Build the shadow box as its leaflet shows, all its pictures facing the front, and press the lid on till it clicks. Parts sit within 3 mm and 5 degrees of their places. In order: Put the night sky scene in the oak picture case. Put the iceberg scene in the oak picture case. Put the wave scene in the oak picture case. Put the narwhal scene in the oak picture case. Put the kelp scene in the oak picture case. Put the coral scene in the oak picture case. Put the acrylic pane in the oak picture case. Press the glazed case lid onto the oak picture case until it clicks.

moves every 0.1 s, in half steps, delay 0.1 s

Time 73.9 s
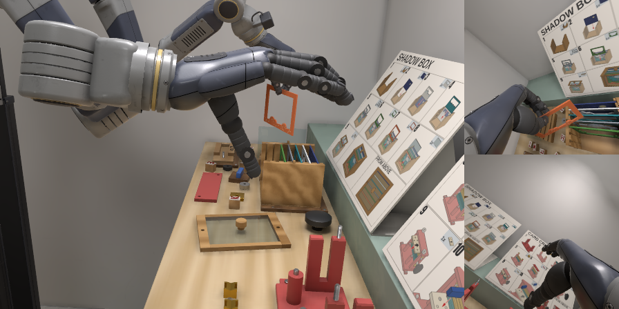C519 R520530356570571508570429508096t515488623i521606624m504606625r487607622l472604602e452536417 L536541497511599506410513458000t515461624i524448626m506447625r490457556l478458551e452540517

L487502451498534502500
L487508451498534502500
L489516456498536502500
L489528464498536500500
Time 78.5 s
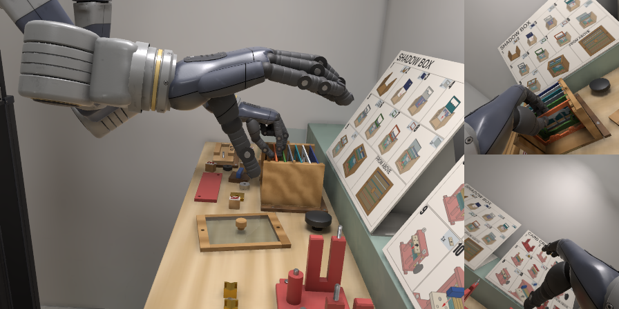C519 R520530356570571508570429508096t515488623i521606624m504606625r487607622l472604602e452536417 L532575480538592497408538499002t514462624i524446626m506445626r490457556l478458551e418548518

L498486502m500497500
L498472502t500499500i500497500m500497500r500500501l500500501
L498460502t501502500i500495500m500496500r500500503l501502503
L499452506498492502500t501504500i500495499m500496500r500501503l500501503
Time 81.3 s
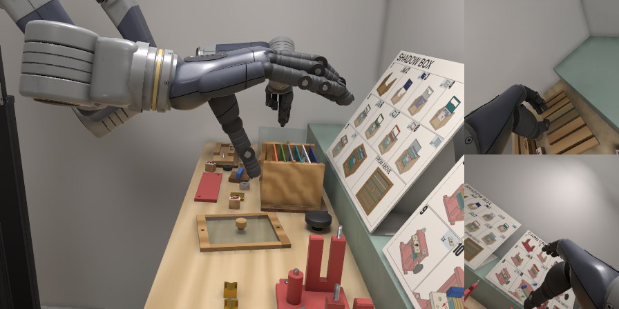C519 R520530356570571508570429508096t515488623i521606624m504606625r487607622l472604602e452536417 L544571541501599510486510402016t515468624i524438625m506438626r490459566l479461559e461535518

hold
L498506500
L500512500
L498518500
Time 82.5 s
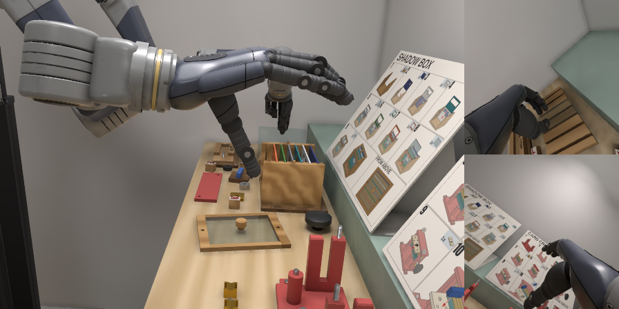C519 R520530356570571508570429508096t515488623i521606624m504606625r487607622l472604602e452536417 L544576541501599511486511402012t515467624i524439625m507440625r490459566l479461559e461535518

Lt500497500i500504500m500504500
Lt500497500i500504500m500504500
Lt500497500i500505500m500505500
Lt500497500i500505500m500504500
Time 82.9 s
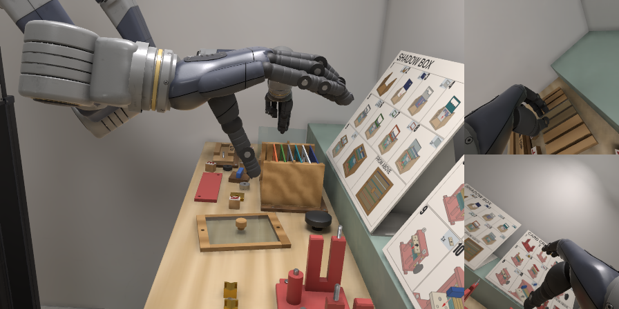C519 R520530356570571508570429508096t515488623i521606624m504606625r487607622l472604602e452536417 L544576541501599511486511402003t515463624i524444625m507446625r490459566l479461559e461535518

Lt500501500m499500500
Lt500496499i499501499m499501499r500500499
Lt501490497i498502499m500503498r500500497l500500498
Lt501487495i498503498m500505497
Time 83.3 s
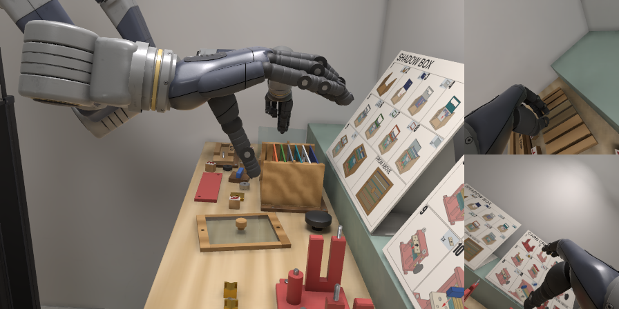C519 R520530356570571508570429508096t515488623i521606624m504606625r487607622l472604602e452536417 L544576541501599511486511402001t515463624i524447625m506447625r490459566l479461559e461535518

Lt501489496i499504498m500506497r500500497l500500497
Lt501489496i499506498m499507497r500500497
Ll501499498
Lr499500497l501499498
Li499505498l500499498
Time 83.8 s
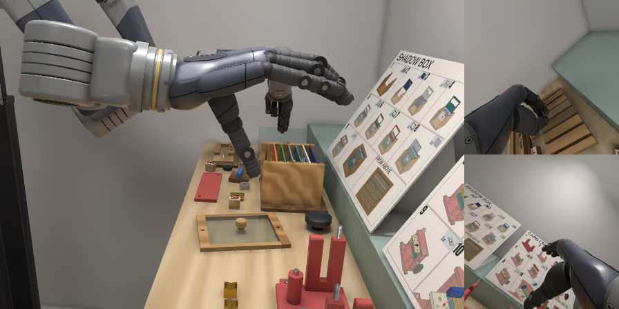C519 R520530356570571508570429508096t515488623i521606624m504606625r487607622l472604602e452536417 L544576541501599511485511402000t515461624i523447625m506447625r491459561l479460555e461535518

L498488502r500500497l500500498
L498474502
L498450502r500499498l500500498
L498428500
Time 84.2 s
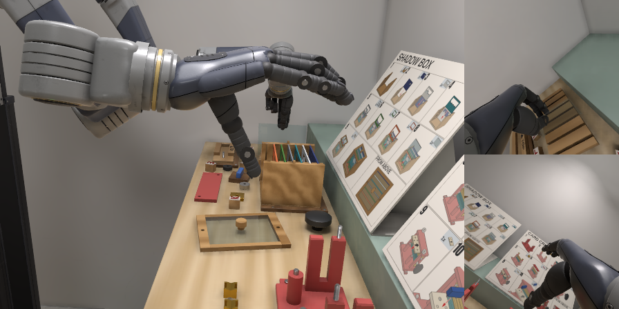C519 R520530356570571508570429508096t515488623i521606624m504606625r487607622l472604602e452536417 L544572541501599511485511402000t515461624i523447625m506448625r490460558l479460553e461535518

L498410500
L498404500r500499499l500499499
L498410502
L498422502500502500500
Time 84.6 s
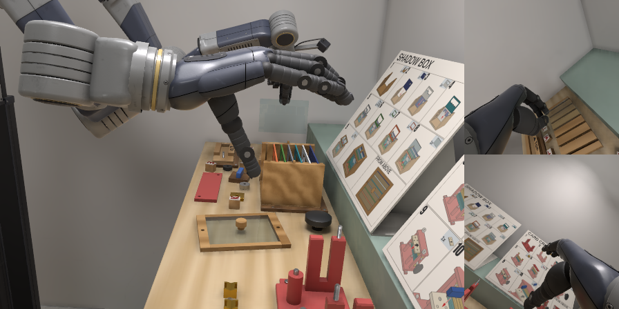C519 R520530356570571508570429508096t515488623i521606624m504606625r487607622l472604602e452536417 L544553541502599511485511402000t515461624i523447625m506448625r490458557l478459551e465532518

L497440495500508500500r499499499
L494458489500516500500
L490478476500526500500
L487492466500536500500
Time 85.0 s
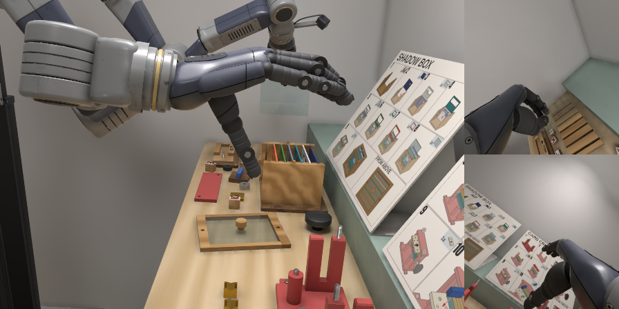C519 R520530356570571508570429508096t515488623i521606624m504606625r487607622l472604602e452536417 L544541539503599510477511403000t515461624i523447625m506448625r490457556l478458551e467530518

L485498453500538500500e471522504
L481500442500538500500e471520502
L479500438498538500500
L481500438498538500500
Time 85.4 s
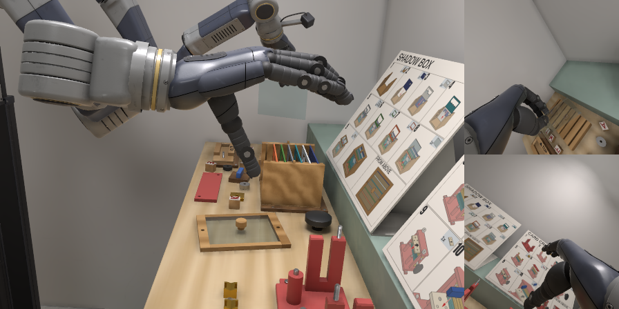C519 R520530356570571508570429508096t515488623i521606624m504606625r487607622l472604602e452536417 L540541528506599509450511414000t515461624i523447625m506448625r489457556l478458551e461535519

L481498438500538500500
L481498438500538500500
L481500438498538500500
L481500438498538498500
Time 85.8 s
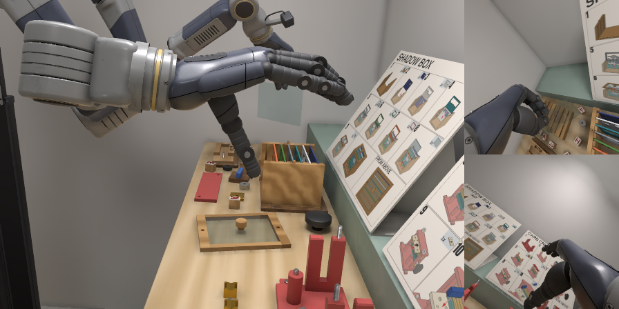C519 R520530356570571508570429508096t515488623i521606624m504606625r487607622l472604602e452536417 L537541514508599507427511432000t515461624i523447625m506448625r489457556l478458551e455538517

L479498440500538498500
L479498440500538500500
L481498438498538500500
L481500438498538500500t500489496
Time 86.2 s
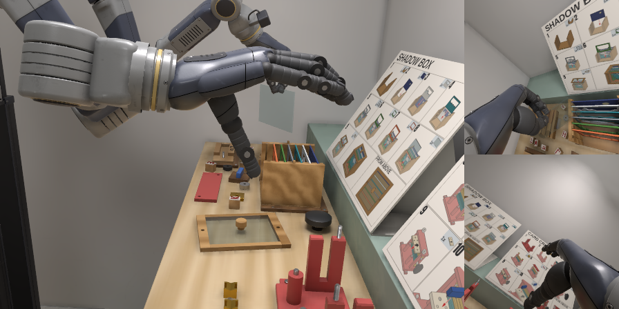C519 R520530356570571508570429508096t515488623i521606624m504606625r487607622l472604602e452536417 L533541499510599504411511457000t515461624i523447625m506448625r489457556l478458551e450541517

L481504440500538500500
L481512442500538500500
L483524451498538500500
L486532461498538500500
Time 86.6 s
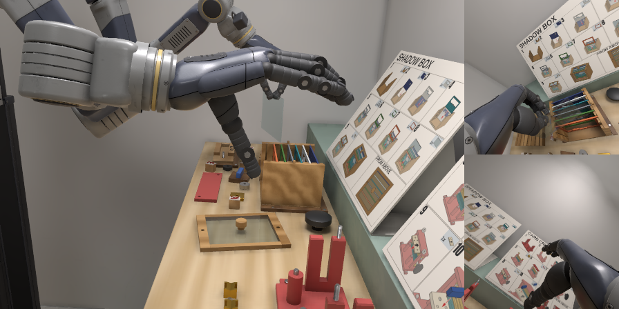C519 R520530356570571508570429508096t515488623i521606624m504606625r487607622l472604602e452536417 L529543486511599501402511484000t515461624i523447625m506448625r489457556l478458551e447542516

L490526474498530500500
L494516487498520498500
L497508495500512498500
L498500500500504500500
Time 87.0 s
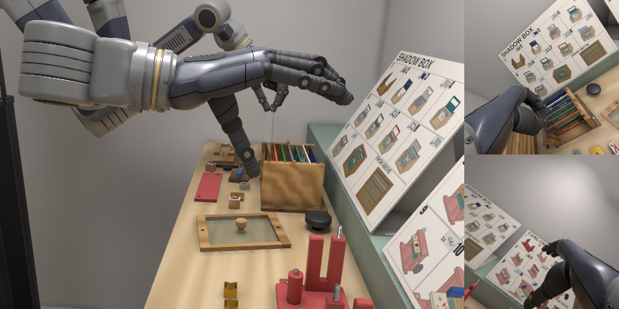C519 R520530356570571508570429508096t515488623i521606624m504606625r487607622l472604602e452536417 L528548481512599498401512504000t515461624i523447625m506448625r489457556l478458551e441544517

hold
hold
L500504502500504500500
L500508500502508502500
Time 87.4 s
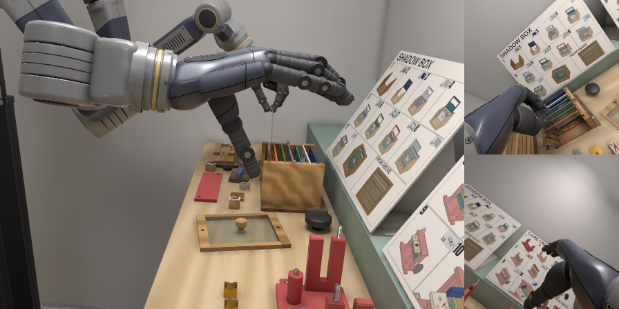C519 R520530356570571508570429508096t515488623i521606624m504606625r487607622l472604602e452536417 L528549481511599498401511506000t515461624i523447625m506448625r489457556l478458551e441544518

L498508500
L498506502500502500500
L498508502
L498510502
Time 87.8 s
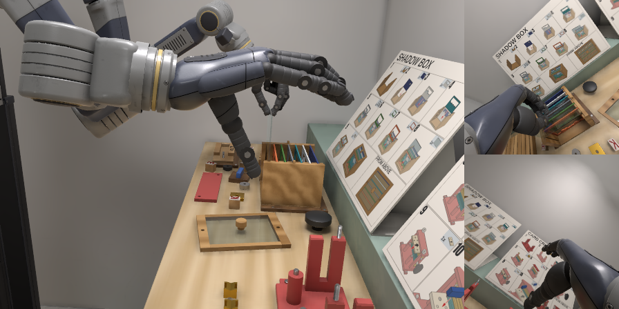C519 R520530356570571508570429508096t515488623i521606624m504606625r487607622l472604602e452536417 L528551481510599498401510509000t515461624i523447625m506448625r489457556l478458551e440545518

hold
hold
hold
L498506500
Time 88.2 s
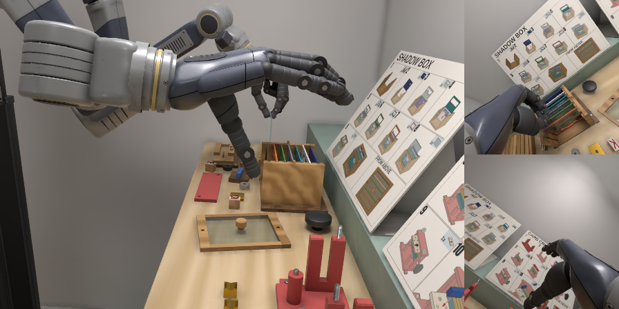C519 R520530356570571508570429508096t515488623i521606624m504606625r487607622l472604602e452536417 L528552481510599498401510509000t515461624i523447625m506448625r489457556l478458551e439545518

L498514500502500500500i499504499
L496524499503500496500
L496534499500500490500
L496548501499500484500
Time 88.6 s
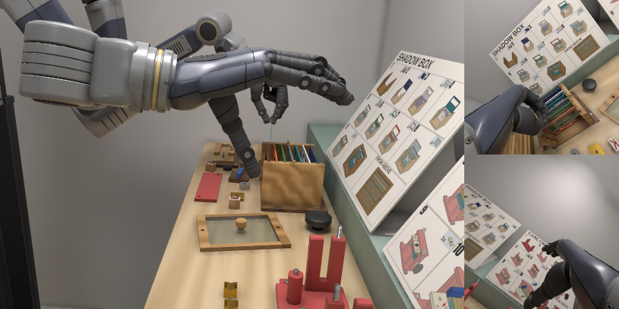C519 R520530356570571508570429508096t515488623i521606624m504606625r487607622l472604602e452536417 L528556480512599499401512509000t515461624i523447626m506448625r489457556l478458551e437545518

L493556503499500480500
L491558503498500475500
L494556501498500475500
L496544501499500482500
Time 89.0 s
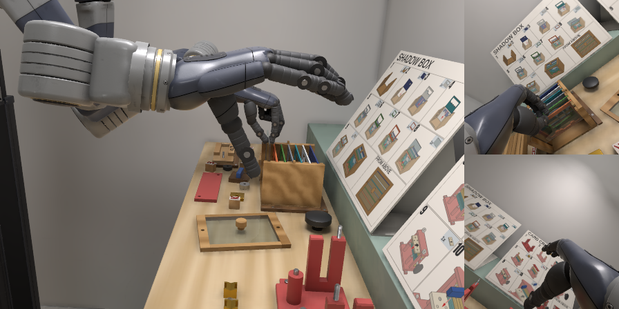C519 R520530356570571508570429508096t515488623i521606624m504606625r487607622l472604602e452536417 L528568480527596498404528509000t515461624i523447626m506448625r489457556l478458551e423548518

L496530499500500490500
L498520502t500490497i500505498
L498512502500500498500
hold
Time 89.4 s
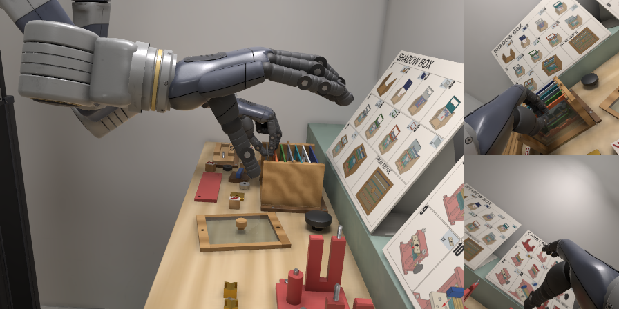C519 R520530356570571508570429508096t515488623i521606624m504606625r487607622l472604602e452536417 L528575480534594498406534509000t515461624i524447626m506448625r489457556l478458551e416548518

hold
hold
L496498501499500494500t500495498i499502499m500504498
L494500501498500489500t500501500i500501500m500501500
L496500501499500492500t500502500i500499500m500499500
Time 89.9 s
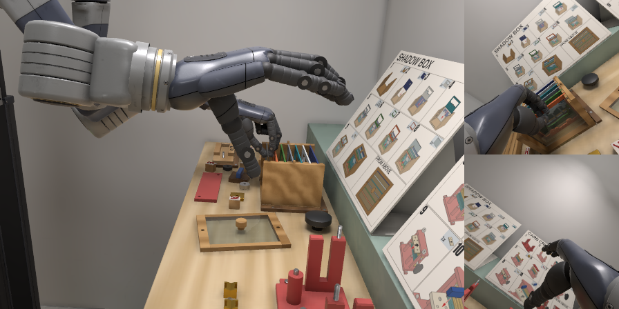C519 R520530356570571508570429508096t515488623i521606624m504606625r487607622l472604602e452536417 L528575480536593498407536509000t515461624i524447626m506447625r489457556l478458551e414548518

L496498501t500503500i500498500m500497500
L496492499t500503500i500497499m500497499
L498486500t500502500
L498474502t500499500
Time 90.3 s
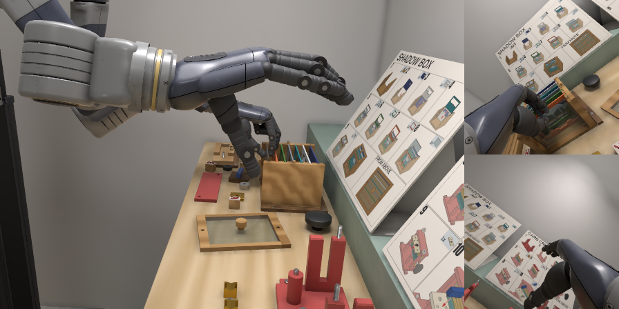C519 R520530356570571508570429508096t515488623i521606624m504606625r487607622l472604602e452536417 L527575480539592498408539509005t515464624i525444626m506444626r489457556l478458551e413548518

L498462502t500503500i500494500m500494500r500502503l500501501
L498452498502506502500t500512500i499486500m500486500r500502506l501502505
L497450491503516505500t500513500m500487500r500501504l500501504
L493460483505524507500r500500502l500501503
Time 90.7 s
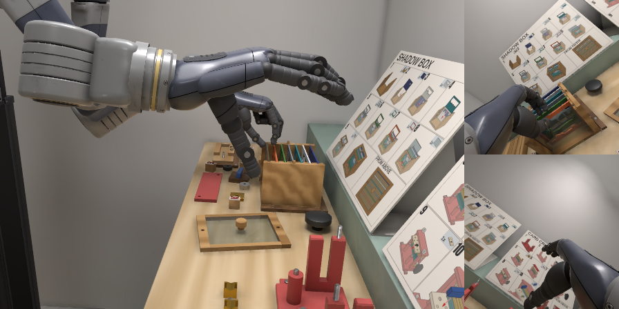C519 R520530356570571508570429508096t515488623i521606624m504606625r487607622l472604602e452536417 L527567480538592497408538511017t515469624i524437625m506437625r490459559l478460553e414548518

L490470474507532507500r500500502l500500502
L488482464507536507500
L485492455507534507500r500500502l501500502
L481498451507534509500r500500502
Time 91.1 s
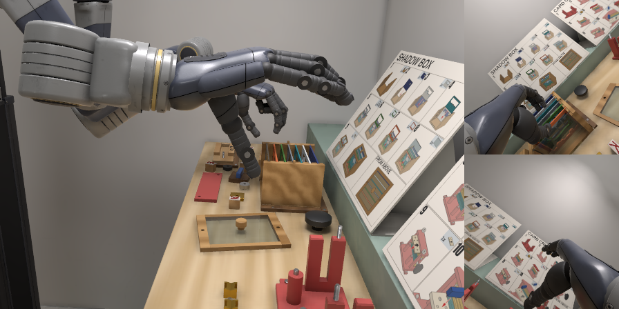C519 R520530356570571508570429508096t515488623i521606624m504606625r487607622l472604602e452536417 L525560474532594494411533533034t515477624i524429625m506429625r490459562l478460556e420548518

L483498451507534509500r500500502l501500502
L483498451507534507500r500500502
L483500451507536507500
L483498453507536509500l500501501
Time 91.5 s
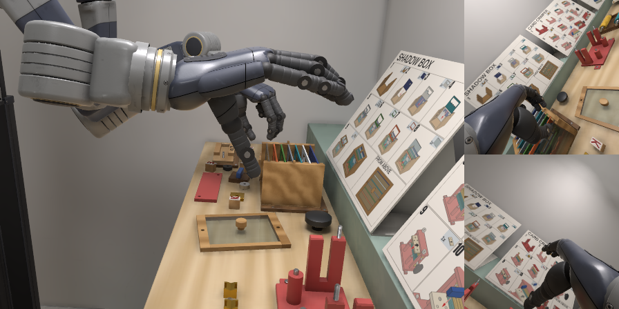C519 R520530356570571508570429508096t515488623i521606624m504606625r487607622l472604602e452536417 L522560463525597492421525557034t515478624i524429625m506429625r490459565l479460559e427547518

L483498453507534509500e554490504
L483498451507534509500
L483500451507534509500
L482498449507534509500
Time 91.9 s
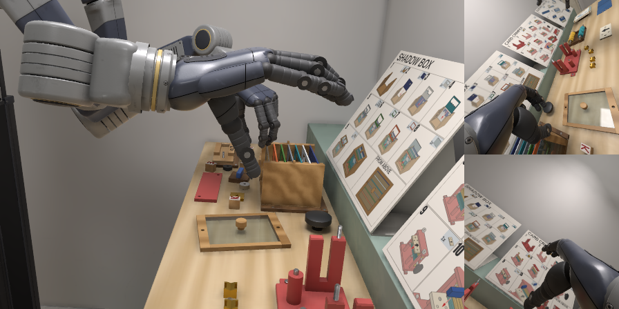C519 R520530356570571508570429508096t515488623i521606624m504606625r487607622l472604602e452536417 L518560452516598493438516577034t515478624i524429625m506429625r490459565l478461560e438545519

L483498451507534507500
L483498451507534507500
L483500453507534509500
L486508459507534509500
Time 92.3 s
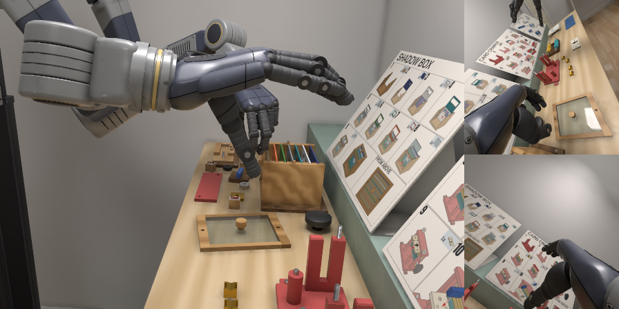C519 R520530356570571508570429508096t515488623i521606624m504606625r487607622l472604602e452536417 L514561440508600495460507591034t515478624i524429625m506429625r490459565l478461560e450541516

L489520468505532507500
L491538478503526507500
L494552489503520505500
L497564495
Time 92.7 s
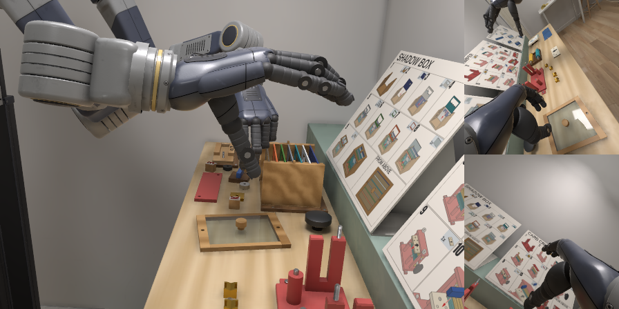C519 R520530356570571508570429508096t515488623i521606624m504606625r487607622l472604602e452536417 L512566433501600499483501598034t515478624i524429625m506429625r490459565l478461560e459536513

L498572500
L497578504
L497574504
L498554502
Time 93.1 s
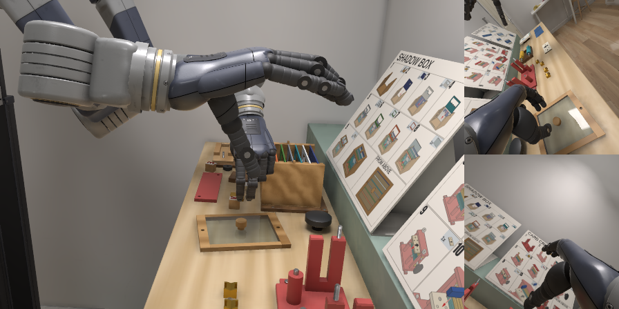C519 R520530356570571508570429508096t515488623i521606624m504606625r487607622l472604602e452536417 L512581432500600500487500599034t515478624i524429625m506429625r490459565l478461560e457538512

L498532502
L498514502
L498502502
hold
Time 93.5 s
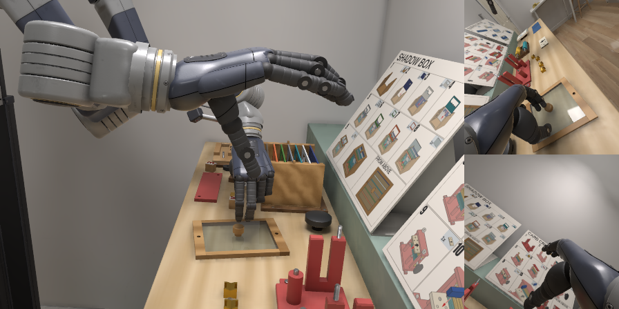C519 R520530356570571508570429508096t515488623i521606624m504606625r487607622l472604602e452536417 L512590432500600500487500599034t515478624i524429625m506429625r490459565l478461560e455538511

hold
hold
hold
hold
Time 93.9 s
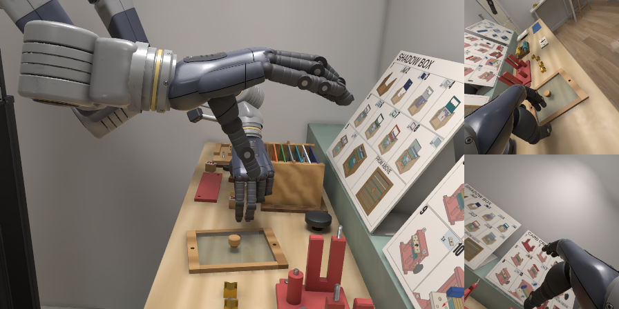C519 R520530356570571508570429508096t515488623i521606624m504606625r487607622l472604602e452536417 L512590432500600500487500599034t515478624i524429625m506429625r490459565l478461560e455538511

L493492470
L486488437
L482496424
L483506430
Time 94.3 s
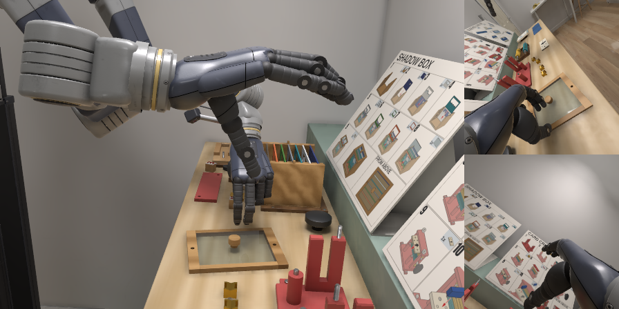C519 R520530356570571508570429508096t515488623i521606624m504606625r487607622l472604602e452536417 L510589425500600500487500599034t515478624i524429625m506429625r490459565l478461560e457537508

L488504458
hold
hold
hold
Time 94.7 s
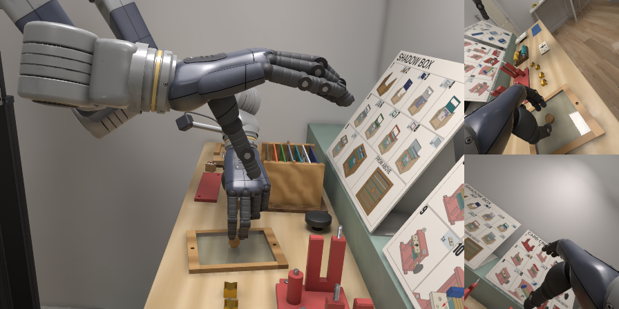C519 R520530355570571508570429508096t515488623i521606624m504606625r487607622l472604602e452536417 L508590415500600500487500599034t515478624i524429625m506429625r490459565l478461560e460534502

hold
hold
L498510500
L498520502
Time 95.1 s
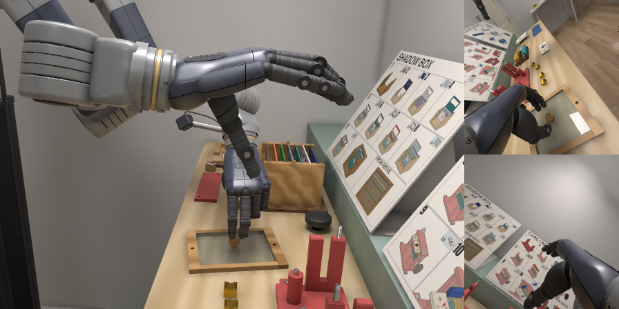C519 R520530356570571508570429508096t515488623i521606624m504606625r487607622l472604602e452536417 L508590415500600500487500599034t515478624i524429625m506429625r490459565l478461560e460534502

L497524504
L497524504
L498518502
L500510502
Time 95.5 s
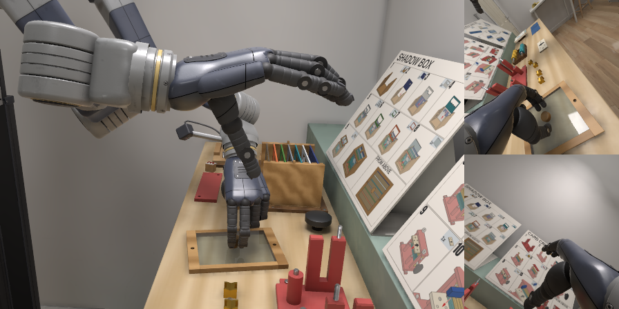C519 R520530356570571508570429508096t515488623i521606624m504606625r487607622l472604602e452536417 L508595415500600500487500599034t515478624i524429625m506429625r490459565l478461560e459534501

L500504502
hold
hold
L498498502
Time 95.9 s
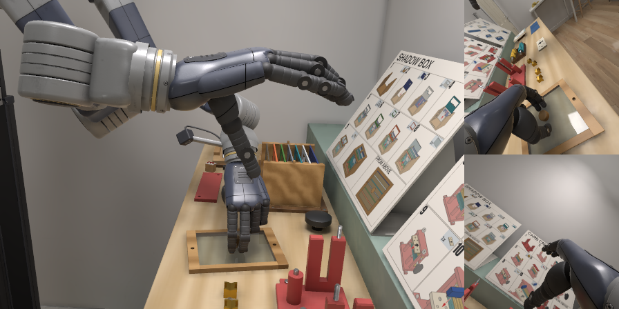C519 R520530356570571508570429508096t515488623i521606624m504606625r487607622l472604602e452536417 L508597415500600500487500599034t515478624i524429625m506429625r490459565l478461560e459534501

Lt500497500i500503500m500504500
Lt500496500i500504500
Lm500505500
Lt500497500i500504500m500505500
Lt500497500i500504500m500505500
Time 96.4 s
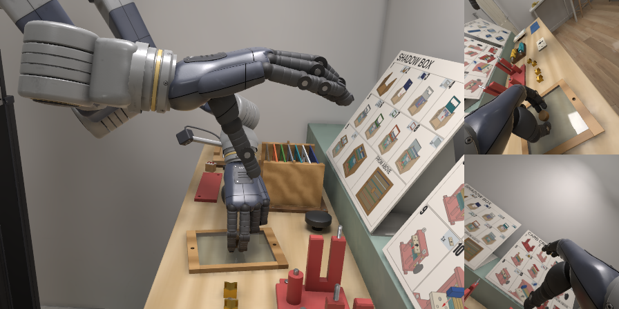C519 R520530356570571508570429508096t515488623i521606624m504606625r487607622l472604602e452536417 L508597415500600500487500599026t515474624i524433625m506434625r490459565l478461560e459534501

Li500504500m500505500
Lt500497500i500504500m500505500
Lt500497500i500504500m500505500
Lt500499500i500504500m501500500
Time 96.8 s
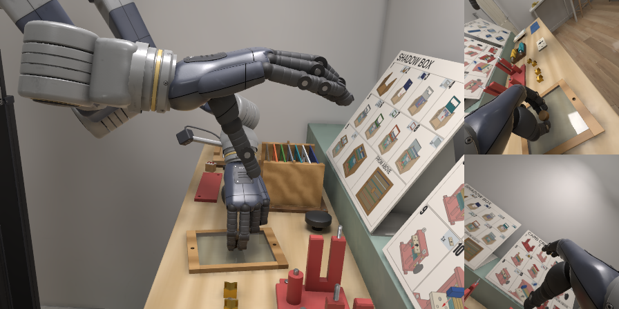C519 R520530356570571508570429508096t515488623i521606624m504606625r487607622l472604602e452536417 L508597415500600500487500599018t515471624i524438625m506440626r490459565l478461560e459534501

Lt500502500i500504500
Lt500495499i499501499m500504498
Lt501487497i499504498m499507497r500500498l501499498
Lt501484496i499504498m499508497r500500497
L498490502l501499497
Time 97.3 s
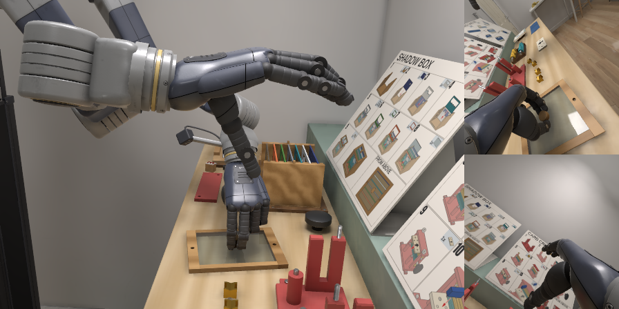C519 R520530356570571508570429508096t515488623i521606624m504606625r487607622l472604602e452536417 L508597415500600500487500599015t515470624i524440625m506441625r490459564l479461558e459534501

L498476502i499505498r500500497
L498452502t501487496i499506498r500500497l501500498
L498428502l500500498
L500406502t501485495i499507498m500509496r500499497l500500498e521488509
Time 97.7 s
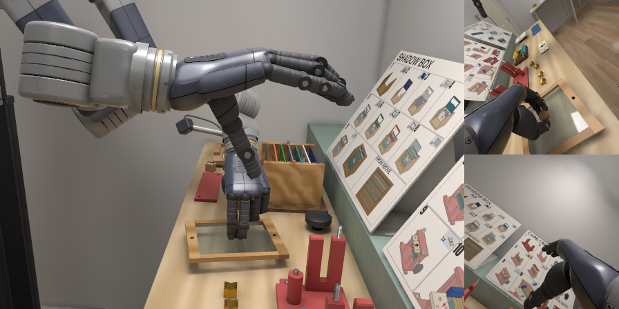C519 R520530355570571508570429508096t515488623i521606624m504606625r487607622l472604602e452536417 L508589415500600500487500599014t515469624i524440625m506441625r490459561l479460556e459534502

L500394502t501483495i499508498l500500498
L500396502t501482494i498509497m499510496r500499497l500499498
L498408502l500499498
L499430508500494502500r500499498l500499498
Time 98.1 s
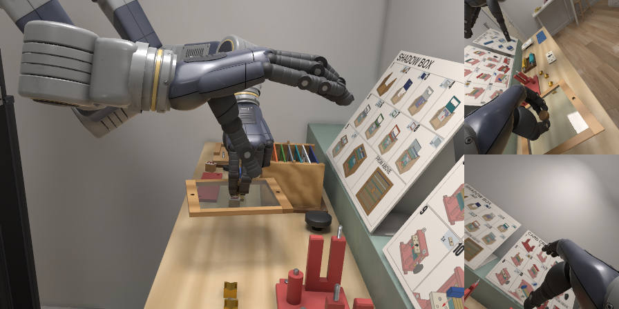C519 R520530356570571508570429508096t515488623i521606624m504606625r487607622l472604602e452536417 L508568415501600500487500599014t515469624i524440625m506441625r490458558l478460553e463532504

L499454518500484502500m500509496
L501476535500474500500
L500492549500468500500
L500498565500466500500
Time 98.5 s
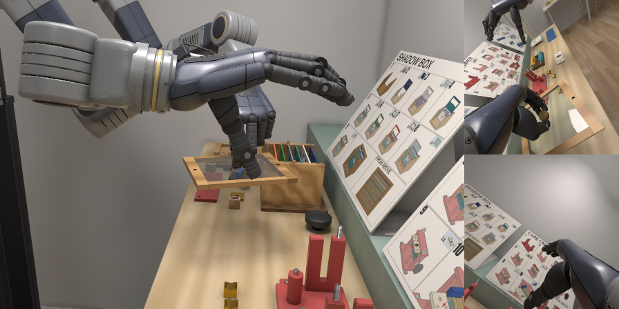C519 R520530355570571508570429508096t515488623i521606624m504606625r487607622l472604602e452536417 L509559420500600500472500596014t515469624i523440625m506442625r490458556l478459551e463532506

L502498579500464500500
L503498585502464500500
L503500585502464500500
L503500583500464500500
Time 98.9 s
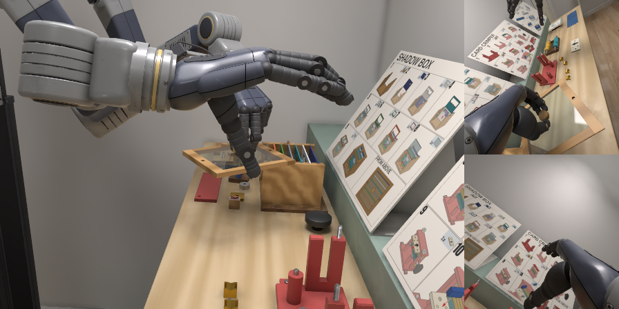C519 R520530356570571508570429508096t515488623i521606624m504606625r487607622l472604602e452536417 L509559437500600500447500585014t515469624i523440625m506442625r490458556l478459551e453539513

L503500583500464500500
L503500585502466500500
L503498585502466500500
L503498583502464502500
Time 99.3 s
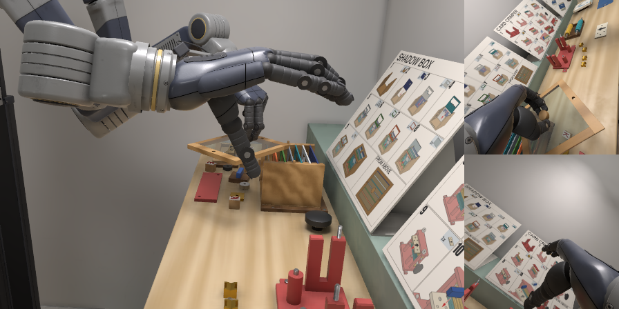C519 R520530356570571508570429508096t515488623i521606624m504606625r487607622l472604602e452536417 L511559456500600499426501567014t515469624i523440625m506442625r490458556l478459551e441544518

L503500583502464502500
L503500583500466500500
L503498585500464500500
L503498583502464500500
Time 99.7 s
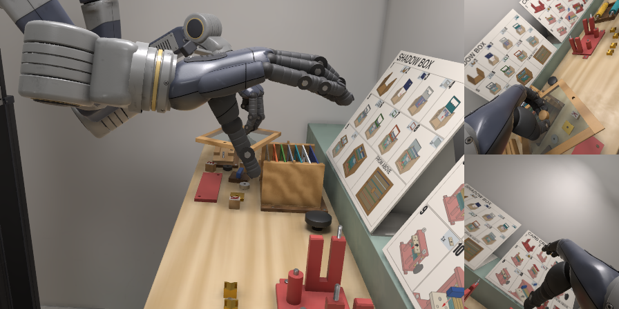C519 R520530356570571508570429508096t515488623i521606624m504606625r487607622l472604602e452536417 L512559474500600499411500545014t515469624i523440625m506442625r490458556l478459551e431547519

L501500581502464500500t500482494r500499499l500499500
L501506569502464500500
L501514555502466500500
L500516536500472498500
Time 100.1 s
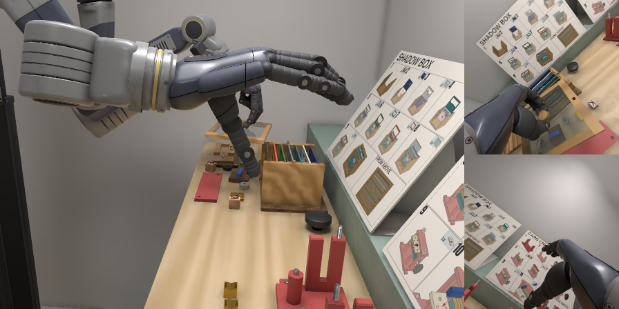C519 R520530356570571508570429508096t515488623i521606624m504606625r487607622l472604602e452536417 L512561491499600500402499518014t515469624i523440625m506442625r490457556l478458551e424548519

L499516520500480500500
L498508510
hold
hold
